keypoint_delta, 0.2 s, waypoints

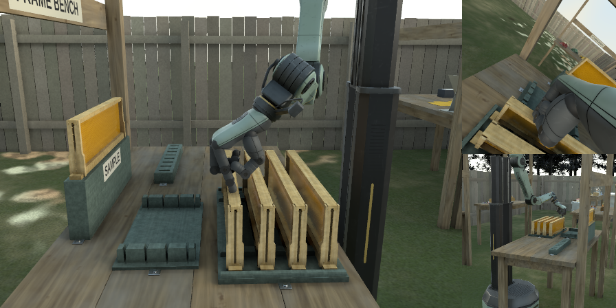R 5 281 806, 0 100 -2, -100 0 -4, 0, tips 29 52 97, 23 57 149, 8 53 89, -13 48 80. Base. Camera 440, 0 26 97, 100 0 0

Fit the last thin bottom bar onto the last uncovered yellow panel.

R500498499503500503503500503t500500499i498505502m500500500r500500500 B500500500
